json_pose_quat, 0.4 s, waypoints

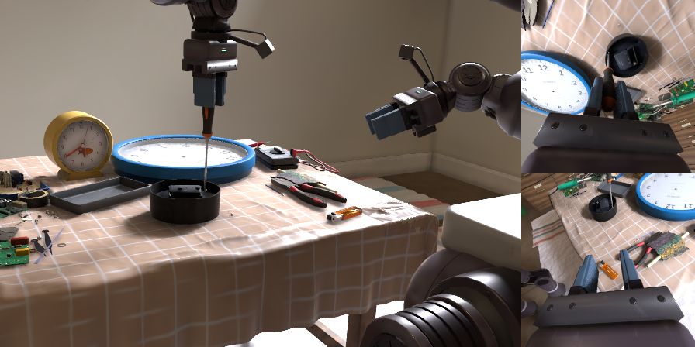R 572 -113 616, 41 81 -42, 89 -45 0, 36. L 726 145 649, -1 1 -100, -49 87 1, 20. Camera -236 610 812, 83 -50 -27, -50 -86 4
{"right": {"position": [0.572, -0.113, 0.616], "rotation": [0.281, -0.717, -0.445, -0.457], "gripper": 0.036}, "left": {"position": [0.726, 0.145, 0.649], "rotation": [0.001, 0.255, -0.967, -0.005], "gripper": 0.020}}

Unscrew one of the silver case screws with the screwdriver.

{"right": {"position": [0.572, -0.113, 0.615], "rotation": [0.282, -0.717, -0.444, -0.457]}, "left": {"position": [0.728, 0.145, 0.642], "rotation": [0.000, 0.655, -0.755, -0.005], "gripper": 0.000}}
